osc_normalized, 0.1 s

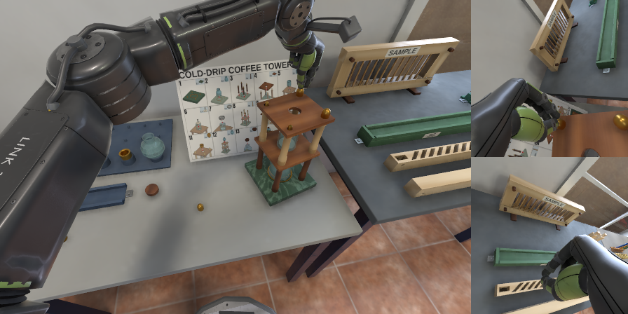R 523 -482 1092, -1 0 -100, 94 -35 -1, 0, tips 15 41 123, 18 52 125, 7 44 68, -10 41 61, -22 40 55. L 593 -157 1023, 6 -4 -100, -79 61 -7, 0, tips 15 -42 124, 23 -51 125, 6 -50 125, -10 -40 63, -21 -40 57. Base. Camera 101 -2 1304, 66 2 -75, 2 -100 0

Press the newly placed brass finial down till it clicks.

[-0.004, 0.002, 0.003, 0.000, 0.000, 0.000, 1.00, 0.000, 0.000, 0.000, 0.000, 0.000, 0.000, 0.000, 0.000, 0.000, 0.000, 0.000, 0.000, 0.000, 0.000, 0.000, -0.003, 0.004, 0.007, 0.000, 0.000, 0.000, 1.00, 0.000, 0.000, 0.000, 0.000, 0.000, 0.000, 0.000, 0.000, 0.000, 0.000, 0.000, 0.000, 0.000, 0.000, 0.000, 0.000, 0.000, 0.000]
